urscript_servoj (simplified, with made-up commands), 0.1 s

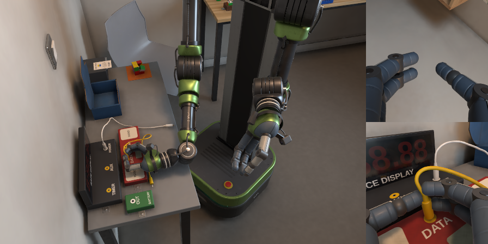R joints -42 25 44 -98 -67 -156, 609 -53 59, 45 -89 -3, -89 -45 -2, 1, tips 0 -12 128, 12 2 129, -12 10 130. L joints 20 0 144 -19 -50 -138, 539 407 364, 85 20 -48, 25 65 71, 23, tips 0 20 145, 12 -19 147, -12 -19 147. Torso joints 542. Base. Camera 929 610 979, -47 -49 -73, -71 70 -2
right: servoj([-0.7390, 0.4312, 0.7751, -1.7178, -1.1721, -2.7182])
right: rq_move(252)
right: set_thumb([0.000, -0.012, 0.128])
right: set_index([0.012, 0.002, 0.129])
right: set_middle([-0.012, 0.010, 0.130])
left: servoj([0.3573, -0.0072, 2.5079, -0.3331, -0.8681, -2.4117])
left: rq_move(209)
left: set_thumb([0.000, 0.020, 0.145])
left: set_index([0.012, -0.019, 0.147])
left: set_middle([-0.012, -0.019, 0.147])
set_torso([0.542])
set_base([0.000, 0.000, 0.0000])

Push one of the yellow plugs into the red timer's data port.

right: servoj([-0.7415, 0.4608, 0.6611, -1.7347, -1.1783, -2.6447])
right: rq_move(255)
right: set_thumb([0.000, 0.001, 0.119])
right: set_index([0.012, -0.006, 0.123])
right: set_middle([-0.012, 0.000, 0.125])
left: servoj([0.3542, 0.0032, 2.5020, -0.3349, -0.8757, -2.4135])
left: set_index([0.012, -0.019, 0.146])
left: set_middle([-0.012, -0.019, 0.146])
set_torso([0.540])
set_base([0.000, 0.000, 0.0003])
